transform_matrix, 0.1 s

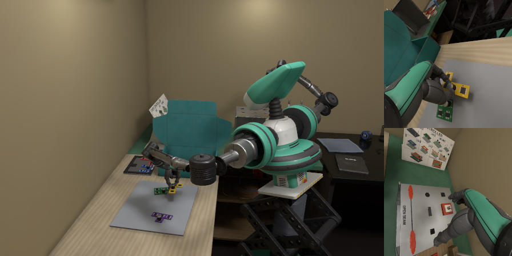R 400 -356 357, 0 0 -100, 100 0 0, 96, tips 15 -12 123, 21 106 124, 4 106 125, -13 107 122, -28 104 102. L 378 391 72, 0 0 -100, 14 99 0, 4, tips 15 -34 124, 15 -62 125, 7 -44 67, -10 -40 59, -21 -40 54. Base. Camera -586 1263 828, 65 -68 -34, -72 -70 1
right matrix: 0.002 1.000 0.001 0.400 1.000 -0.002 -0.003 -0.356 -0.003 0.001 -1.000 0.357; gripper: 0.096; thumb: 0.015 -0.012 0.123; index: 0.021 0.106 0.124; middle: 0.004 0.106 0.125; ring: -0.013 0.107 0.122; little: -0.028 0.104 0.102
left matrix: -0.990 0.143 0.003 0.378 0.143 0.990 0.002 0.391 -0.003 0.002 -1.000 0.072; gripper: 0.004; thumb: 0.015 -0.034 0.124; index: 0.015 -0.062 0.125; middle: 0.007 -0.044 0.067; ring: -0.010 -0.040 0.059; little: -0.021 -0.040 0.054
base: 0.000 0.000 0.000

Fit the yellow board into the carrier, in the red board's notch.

right matrix: 0.002 1.000 0.000 0.401 1.000 -0.002 -0.003 -0.356 -0.003 0.000 -1.000 0.357
left matrix: -0.999 -0.033 0.001 0.435 -0.033 0.999 0.002 0.409 -0.001 0.002 -1.000 0.078; gripper: 0.000; thumb: 0.016 -0.045 0.121; index: 0.017 -0.052 0.122; middle: 0.007 -0.044 0.064; ring: -0.010 -0.041 0.057; little: -0.021 -0.041 0.052
